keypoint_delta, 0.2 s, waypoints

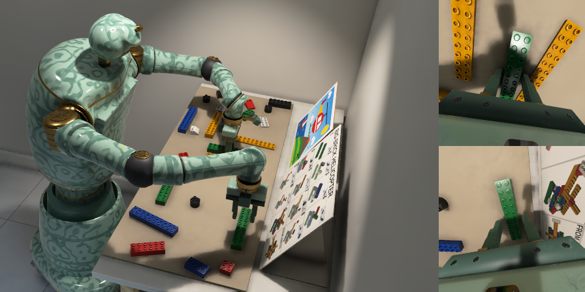R 145 1012 1006, 1 100 0, 97 -1 -23, 43. L 112 1055 1381, 0 100 0, -23 0 -97, 43. Base. Camera 1084, 4 60 80, 100 -7 0

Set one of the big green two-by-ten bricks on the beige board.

R500500500 L499501500510499539491499462 B500500500
